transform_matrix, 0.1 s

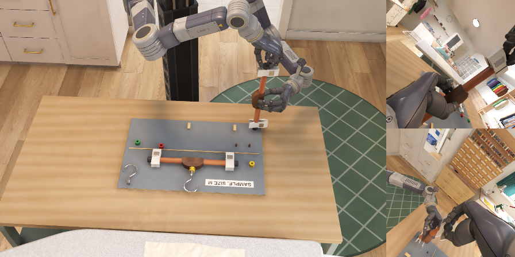R 519 80 346, 0 -1 -100, 26 97 0, 14, tips 15 32 124, 23 60 125, 6 63 125, -10 40 58, -21 40 53. L 522 80 173, -20 -98 0, -98 20 -2, 16, tips 15 -31 124, 23 -62 125, 5 -61 125, -10 -43 55, -22 -42 50. Base. Camera 1444 -514 1266, -61 22 -76, 34 94 0
right matrix: -0.965 0.261 0.001 0.519 0.261 0.965 -0.005 0.080 -0.003 -0.005 -1.000 0.346; gripper: 0.014; thumb: 0.015 0.032 0.124; index: 0.023 0.060 0.125; middle: 0.006 0.063 0.125; ring: -0.010 0.040 0.058; little: -0.021 0.040 0.053
left matrix: -0.016 -0.979 -0.201 0.522 -0.001 0.201 -0.980 0.080 1.000 -0.015 -0.005 0.173; gripper: 0.016; thumb: 0.015 -0.031 0.124; index: 0.023 -0.062 0.125; middle: 0.005 -0.061 0.125; ring: -0.010 -0.043 0.055; little: -0.022 -0.042 0.050
base: 0.000 0.000 0.000

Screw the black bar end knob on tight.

right matrix: -0.759 0.652 0.000 0.518 0.652 0.759 -0.004 0.083 -0.003 -0.003 -1.000 0.346; gripper: 0.000; thumb: 0.017 0.048 0.119; index: 0.022 0.054 0.122; middle: 0.005 0.056 0.122; ring: -0.010 0.041 0.057; little: -0.021 0.041 0.052
left matrix: -0.008 -0.998 0.060 0.522 -0.007 -0.060 -0.998 0.080 1.000 -0.008 -0.007 0.171; gripper: 0.002; thumb: 0.016 -0.058 0.112; index: 0.022 -0.050 0.121; middle: 0.005 -0.045 0.117; ring: -0.010 -0.044 0.055; little: -0.021 -0.042 0.050
